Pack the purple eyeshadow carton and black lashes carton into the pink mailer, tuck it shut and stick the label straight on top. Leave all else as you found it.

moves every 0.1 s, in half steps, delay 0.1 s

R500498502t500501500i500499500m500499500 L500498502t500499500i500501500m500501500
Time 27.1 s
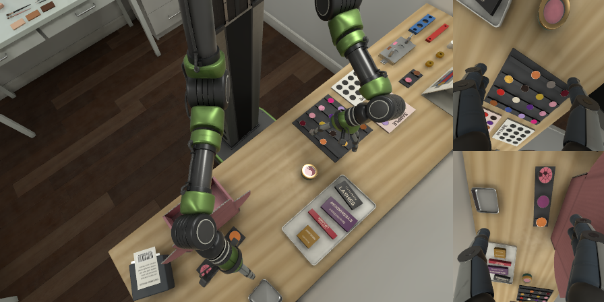C566 R481687249501600494420504560126t500425646i512574647m488574647e474623348 L575706347500600494408502539126t500575645i512426647m488426647e565623421

R520480506494488500500t500509500i500491500m500491500 L516478508494492500500t500491500i500509500m500509500
R552450513482472500500t500512500i500488500m500488500 L540446517484482500500t500488500i500512500m500512500
R578424525472456500500t500511499i500489499m500489499 L560414527476472500500t500489500i500511500m500511500
R590410535468448500500t500510499i500490499m500490499 L569394537470466500500t500489500i500511500m500511500
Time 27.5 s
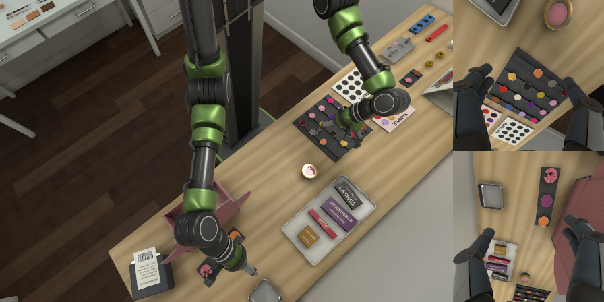C566 R486683249502599489415507552111t500435646i512563647m488563647e474624350 L579701347500599489406504534112t500565646i512436647m488436647e565624424

R587406545468446500500t500503500i500498500m500498500 L569386543470466500500t500489500i500511500m500511500
R583408551468446498500t500513501i500490501m500490501 L567382545468466498500t500489500i500511500m500511500
R575412557468446498500t500504500i500497500m500497500 L565382543470466498500t500493500i500504500m500504500
R567414563466446496500t500511501i500491501m500491501 L565382543468464498500t500493500i500505500m500505500
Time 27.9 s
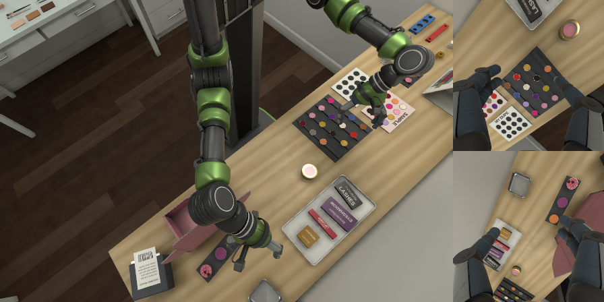C566 R501668256508596472403514522091t500446646i512554647m488554647e476625360 L590683354504596472401508514086t500552646i512449647m488449647e560626438

R561414567466446496500t500498499i500501499m500501499 L565382543468464498500t500498500
R557414571466446496500 L567382543468464498500t500497500i500504500m500504500
R555412571466446496500 L569384541468464496500t500492500i500506500m500506500
R555412571466446496500t500498500 L571386539468464496500t500483498i500512499m500512499
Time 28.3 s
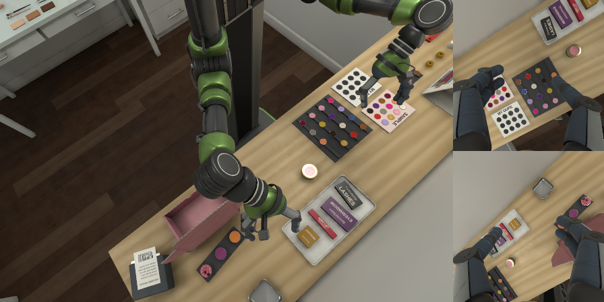C566 R511653266521588458402517488090t500446645i512553646m488553646e475626371 L602663360512589457401510492078t500548646i512453647m488453647e554625446

R555412569466446496500 L571386537466462496500t500497500i500503500m500503500
R557412567466448496500 L572386535466462496500t500507500i500497500m500497500
R559410565464448495500 L572386533466462496500i500494500m500494500
R561410565464446495500 L570386535468464496500
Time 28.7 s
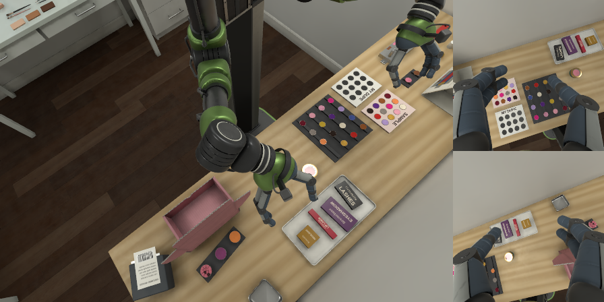C566 R521638277537578450411513456092t500445645i512554646m488554646e474625378 L614644365525579444405508469070t500544646i512457647m488457647e550625448

R561412565466446496500 L567386539468464496500t500502500
R563412565466446496500 L565386541468464496500
R549430553474458498500 L550408535474472498500
R530458532484474498500 L528444522484484498500
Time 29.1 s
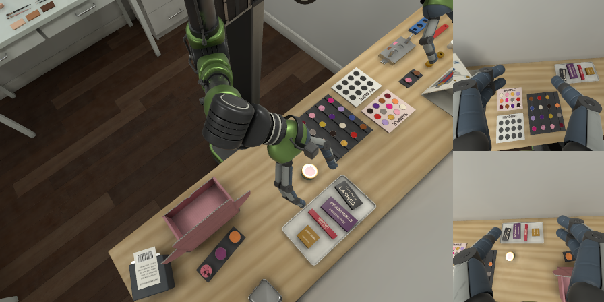C566 R532623288554567449429503429092t500445646i512554646m488554646e473625380 L626625371539568438414502449076t500547646i512454646m488454646e549625446

L510476510
hold
R498498502
hold
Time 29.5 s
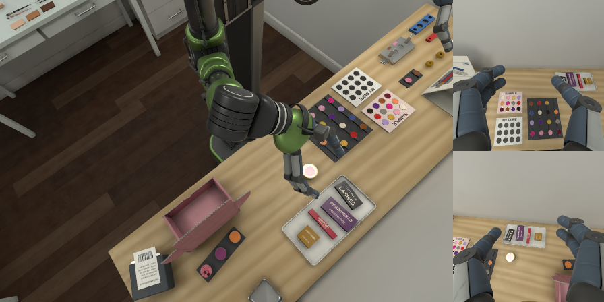C566 R535620291558564450435500424092t500445646i512554646m488554646e473625379 L629620373542565436416500445076t500547646i512454646m488454646e549625445

hold
hold
L498498504
R496498504
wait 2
R498498502
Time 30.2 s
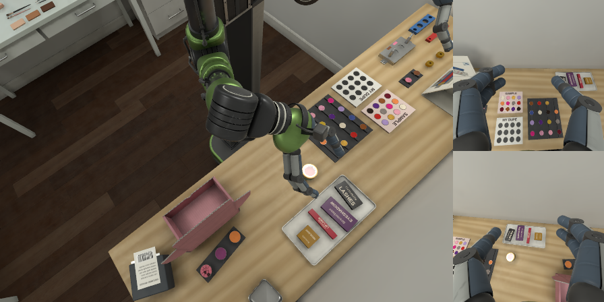C566 R535620291558564450435500424092t500445646i512554646m488554646e473625379 L628620373542565436416500445076t500547646i512454646m488454646e549625445

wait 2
B499499499
B495495493
B488489483
B479481470
